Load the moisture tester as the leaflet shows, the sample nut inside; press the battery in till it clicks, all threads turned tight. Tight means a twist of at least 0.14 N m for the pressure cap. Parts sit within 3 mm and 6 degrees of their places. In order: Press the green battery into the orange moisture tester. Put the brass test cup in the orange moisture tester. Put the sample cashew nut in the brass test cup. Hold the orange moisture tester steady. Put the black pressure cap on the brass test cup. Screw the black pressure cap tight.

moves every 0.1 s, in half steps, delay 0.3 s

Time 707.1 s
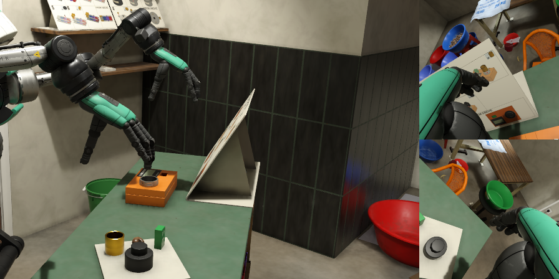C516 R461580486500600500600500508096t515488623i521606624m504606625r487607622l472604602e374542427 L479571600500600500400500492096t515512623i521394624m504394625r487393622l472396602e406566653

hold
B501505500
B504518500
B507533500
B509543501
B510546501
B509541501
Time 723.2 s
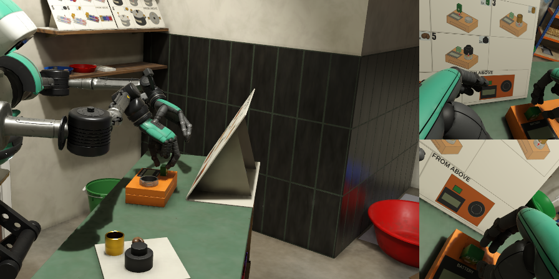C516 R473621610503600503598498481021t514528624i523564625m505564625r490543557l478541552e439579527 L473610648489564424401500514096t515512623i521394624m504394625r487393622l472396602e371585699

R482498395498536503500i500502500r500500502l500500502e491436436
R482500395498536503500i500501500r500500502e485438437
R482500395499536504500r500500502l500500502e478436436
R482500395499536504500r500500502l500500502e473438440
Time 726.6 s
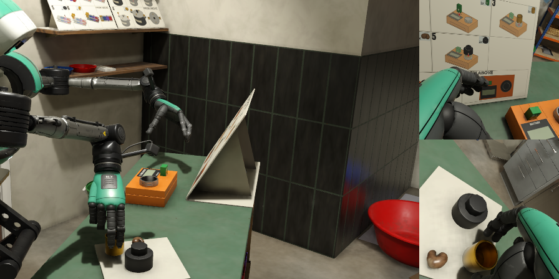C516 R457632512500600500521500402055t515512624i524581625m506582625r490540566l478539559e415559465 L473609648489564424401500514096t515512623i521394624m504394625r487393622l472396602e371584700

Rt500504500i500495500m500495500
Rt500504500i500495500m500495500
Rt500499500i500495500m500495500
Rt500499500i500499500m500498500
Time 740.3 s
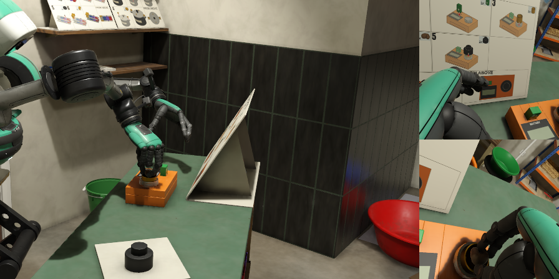C516 R466622591500600500584500446015t516525625i525556626m507553625r490541561l479540556e435548523 L473609648489564424401500514096t515512623i521394624m504394625r487393622l472396602e371584700

Rt500498500i500503500m500503500
Rt500498500i500504500m500503500
Rt501495499i500509500m500507500r500500501l501500501
Rt500493499i501517499m500516500r500500502l501500502
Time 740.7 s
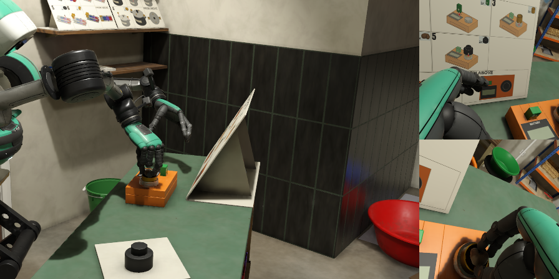C516 R466622591500600500584500446018t515523625i525556626m507554625r490541561l478540555e435548523 L473610648489564424401500514096t515512623i521394624m504394625r487393622l472396602e371584700

Rt500496500i500517499m500514500r500499504
Rt500501500i499508500l500500502
Rt500504500i499500500l500500502
Rt500505500r500500502
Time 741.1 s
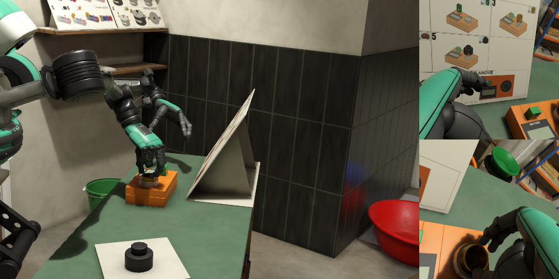C516 R466622590500600500584500446035t515517624i525569625m507566625r490541562l478540556e435548523 L473610648489564424401500514096t515512623i521394624m504394625r487393622l472396602e371584700

hold
Ri500499500l500500501
Rt500501500
Rl500499501
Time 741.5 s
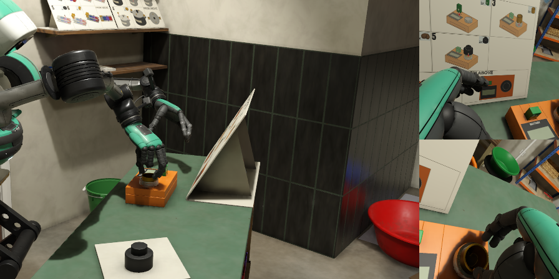C516 R466622590500600500584500446036t515521624i524572625m507571625r490540565l478540558e435548523 L473610648489564424401500514096t515512623i521394624m504394625r487393622l472396602e371584700

Rl501499501
hold
hold
hold
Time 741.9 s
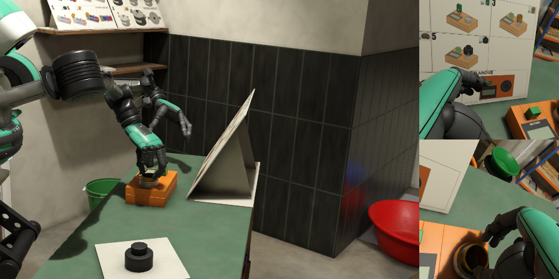C516 R466622590500600500584500446035t515522625i524572625m507571625r490540566l478539559e435548523 L473610648489564424401500514096t515512623i521394624m504394625r487393622l472396602e371584700

hold
hold
hold
hold
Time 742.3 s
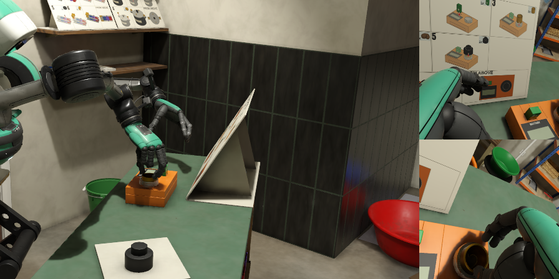C516 R466622590500600500584500446035t515522625i524572625m507571625r490540566l479539560e435548523 L473610648489564424401500514096t515512623i521394624m504394625r487393622l472396602e371584700

hold
hold
hold
hold
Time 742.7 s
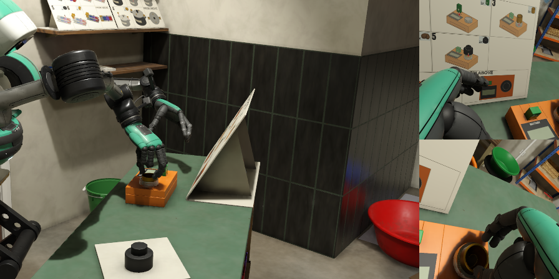C516 R466622590500600500584500446035t515522625i524572625m507571625r490540566l479539560e435548523 L473610648489564424401500514096t515512623i521394624m504394625r487393622l472396602e371584700

hold
hold
hold
hold
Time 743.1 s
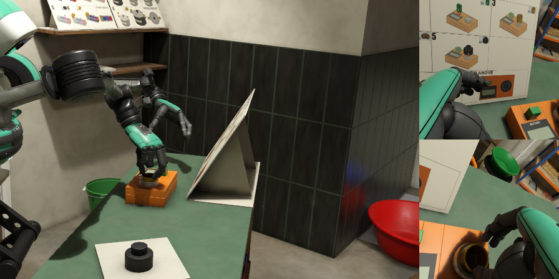C516 R466622590500600500584500446035t515522625i524572625m507571625r490540566l479539560e435548523 L473610648489564424401500514096t515512623i521394624m504394625r487393622l472396602e371584700

R501488488500490500500t500496500i500504500m500505500
R501478474500476500500t500493500i500507500m500507500
R502478448502454501500t500494500e487476409
R503484425502436501500e477482370
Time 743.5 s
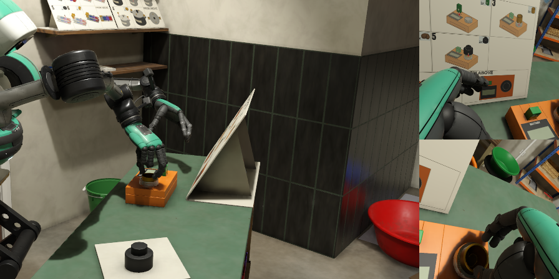C516 R466622590500600500585500447035t515522625i524572625m507572625r490540566l479539560e435548523 L473610648489564424401500514096t515512623i521394624m504394625r487393622l472396602e371584700

R504490413500428500500e465496353
R502496412500424500500e451514348
R503498415502424501500e438530353
R503498417502424501500e427540365
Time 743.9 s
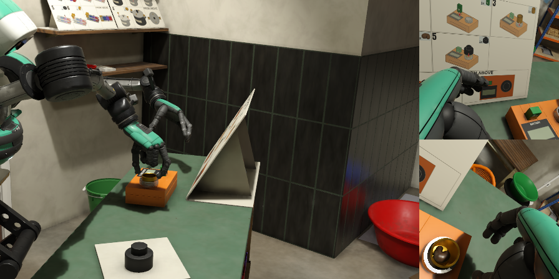C516 R467618578500600500598500482048t515516625i524578625m507578625r490540566l479539560e432544504 L473609648489564424401500514096t515512623i521394624m504394625r487393622l472396602e371584700

R505500419500428500500e424546385
R504498420501430498500e426546410
R504500423503432499500e433540432
R506498427500436500500e446536451
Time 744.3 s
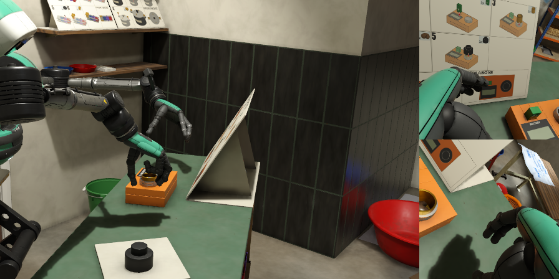C516 R468617559500600499592501539048t515516625i524579625m507578625r490540566l479539560e419550473 L473609648489564424401500514096t515512623i521394624m504394625r487393622l472396602e371584700

R506500427500436500500e460546463
R506500424500434500500e472546474
R507500420500430500500
R506500417499426502500
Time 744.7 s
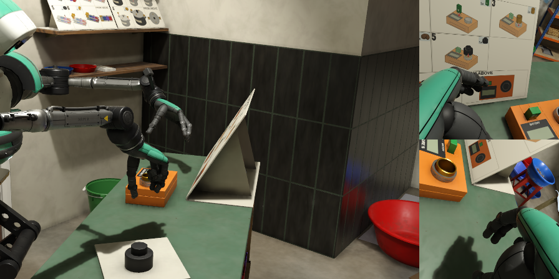C516 R469617542500600500562500578048t515515625i524579625m507578625r490540566l479539560e404559457 L473609648489564424401500514096t515512623i521394624m504394625r487393622l472396602e371584700

R505500414499424502500
R504500416499422502500
R504502416499422502500
R505504414499424502500e541494525
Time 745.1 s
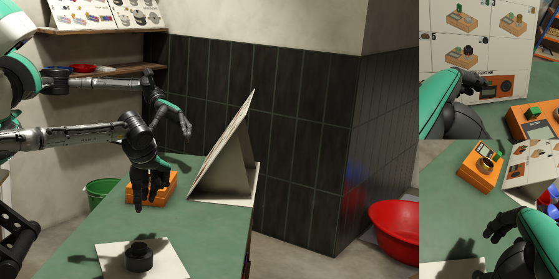C516 R470617524501600500514500599048t515515625i524579625m507578625r490540566l479539560e400567453 L473609648489564424401500514096t515512623i521394624m504394625r487393622l472396602e371584700

R505506421497430501500e538490526
R503510442497446501500
R500514464496464502500
R500508483496482502500
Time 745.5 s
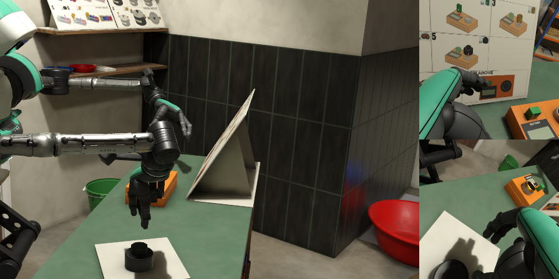C516 R471618506501600501459499591048t515515625i524579625m507578625r490540566l479539560e406567456 L473609648489564424401500514096t515512623i521394624m504394625r487393622l472396602e371584700

hold
hold
R499498502499500502500
Lt500502500i500497499m500499500
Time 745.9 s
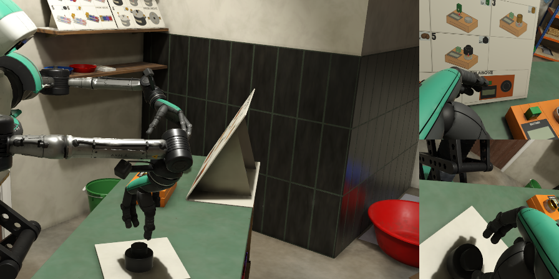C516 R472620499501600501439500580048t515515625i524579625m507578625r490540566l479539560e410567459 L473610648489564424401500514096t515512623i521394624m504394625r487393622l472396602e371584700

R500500500 Lt500508496i500490495m500494497r500497499l500499499
Lt500516491i500483489m500487492r500492495l499494496
Lt501519487i500480485m500480486r500482488l498487490
Lt502516488m500486489r500481486l498484486
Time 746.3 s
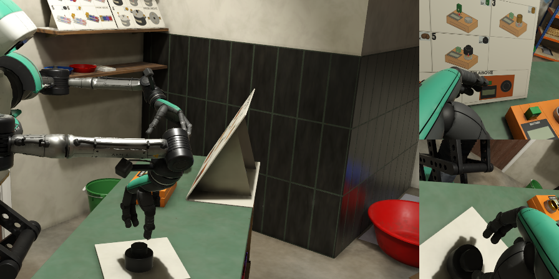C516 R472620499500600500439500580048t515515625i524579625m507578625r490540566l479539560e411567460 L473610648489564424401500514096t515513622i521393624m504393625r487393622l472396602e371584700

Lt499509492i500491492m500491493l498485485
Lt498504496m500494495r500493494l499491490
Lt497502498r500497497
Lt500500499i500502502m500501501r500501501l501501501
